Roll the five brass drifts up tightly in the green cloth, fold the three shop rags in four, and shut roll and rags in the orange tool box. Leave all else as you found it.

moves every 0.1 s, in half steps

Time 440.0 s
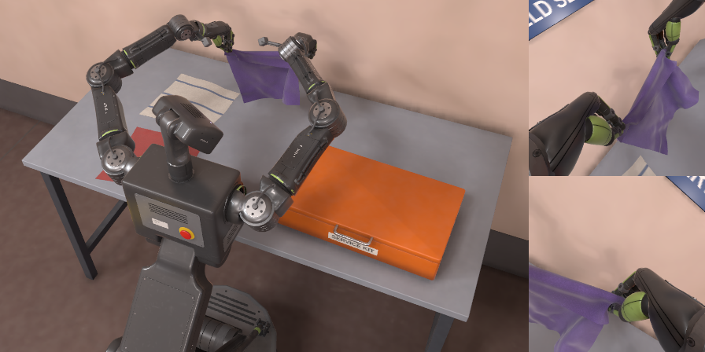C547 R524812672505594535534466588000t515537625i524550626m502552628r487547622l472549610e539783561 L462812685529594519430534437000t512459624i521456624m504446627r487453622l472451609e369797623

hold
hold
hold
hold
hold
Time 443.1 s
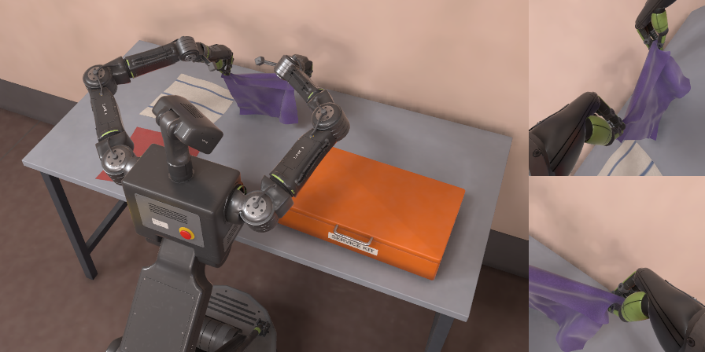C547 R521832667506596526535474590000t515537625i524550626m503552628r487547622l472549610e541787562 L460831677514597520427524436000t512459624i521456624m504446627r487453622l472451609e365799622

R483530454492500504500 L482532453492500504500
R483534459492500504500 L484532457492500504500
R483534459492500504500 L483532459490500503500
R486534458490500503500 L483534459490500503500
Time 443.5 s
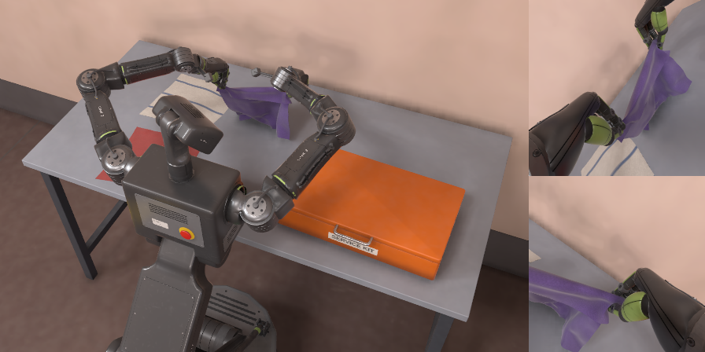C547 R517839658503598521536480591000t515537625i524550626m503552628r487547622l472549610e545788559 L456839668511598514426518435000t512459624i521456624m504446627r487453622l472451609e360802621

R484534460490500503500e509502491 L484536460492500504500
R484536460492500504500e507502493 L484536460493500503500
R484536460493500503500e509506494 L483536461493500503500
R486536461493500503500e509508494 L485536462492502504500
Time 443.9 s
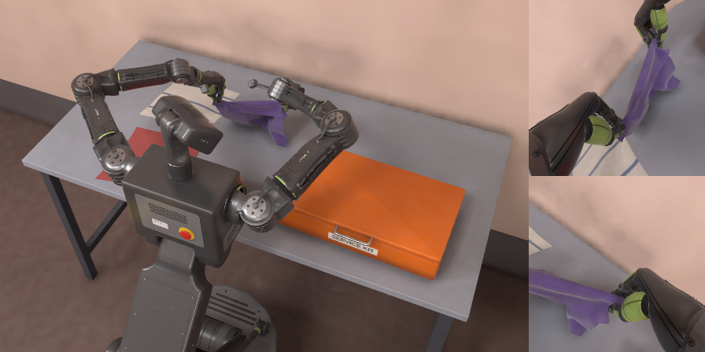C547 R513848648501599514536486592000t515537625i524550626m503552628r487547622l472549610e548789557 L452848658509599508426512434000t512459624i521456624m504446627r487453622l472451609e356804619

R485538462492500504500 L485536462491502506500
R485538462489500505500 L484536460489500505500e489506495
R486536461487500505500 L484536460489500505500e489504495
R486536461487500505500 L485536462489500505500
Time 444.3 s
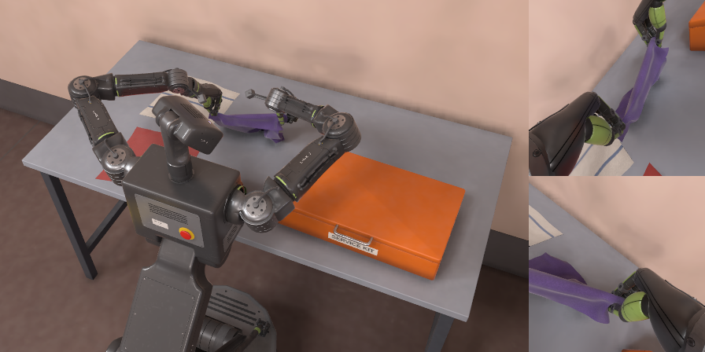C547 R510857640497600506536495593000t515537625i524550626m503552628r487547622l472549610e549791556 L448856650505600501425505434000t512459624i521456624m504446627r487453622l472451609e353806618

R486538461488500506500 L483538461487500505500
R486538461489500505500 L485536462487500505500
R485538462488500504500 L485538462488500506500
R485538465487500505500 L486538464488500506500
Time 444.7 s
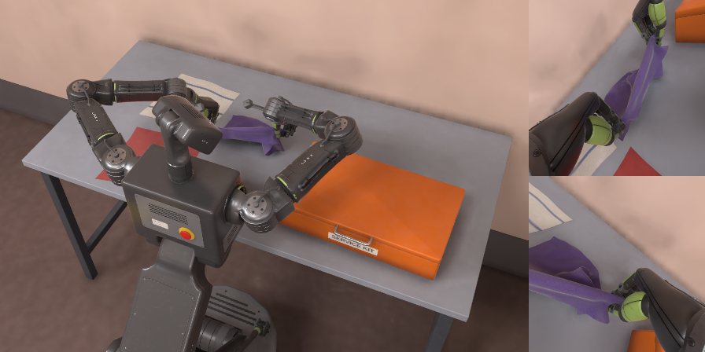C547 R506866632494600497536505593000t515537625i524550626m503552628r487547622l472549610e551794556 L445865642501600492425495434000t512459624i521456624m504446627r487453622l472451609e351809617

R485540465488500506500 L485540465488500506500
R489542468487500508500e502516504 L486542468487500505500
R489544470485498507500e497512508 L489544470485500507500
R489544470484498506500e499518509 L489544470485500507500
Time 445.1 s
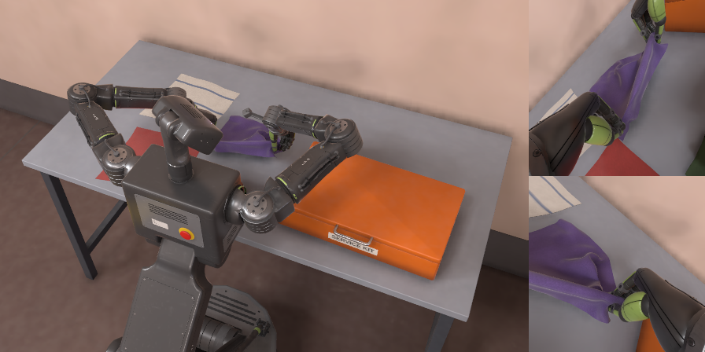C547 R504875625489599487535516592000t515537625i524550626m503552628r487547622l472549610e551797557 L442875635497598481426485434000t512459624i521456624m504446627r487453622l472451609e350812617

R487542469487500505500e500520507 L487542469488500506500
R489534470 L487536469493500503500
R489528470 L488526472
R491518474 L490518476e493502495
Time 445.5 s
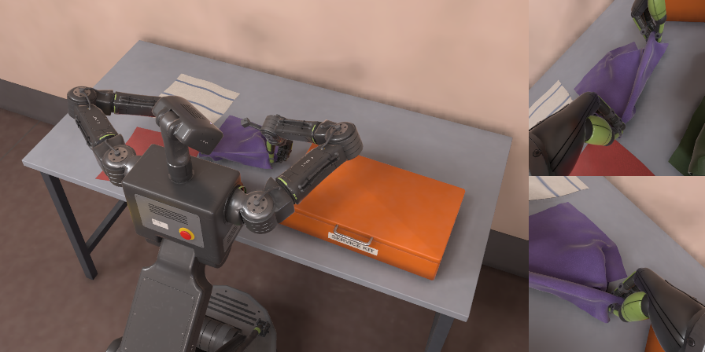C547 R501883619487598483535521591000t515537625i524550626m503552628r487547622l472549610e552801557 L439882629495597477426481435000t512459624i521456624m504446627r487453622l472451609e349815616

R494512481 L494512481
hold
hold
hold
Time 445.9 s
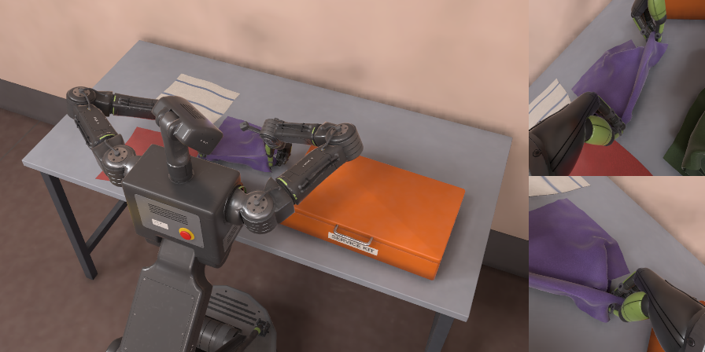C547 R500884617487598483535521591000t515537625i524550626m503552628r487547622l472549610e552802557 L438883628495597477426481435000t512459624i521456624m504446627r487453622l472451609e348815616

L500498497
R500498497
hold
R501496498 L501496498
R503486502503500500500 L503490502503500500500
R504472508506500499500 L505484506507500497500
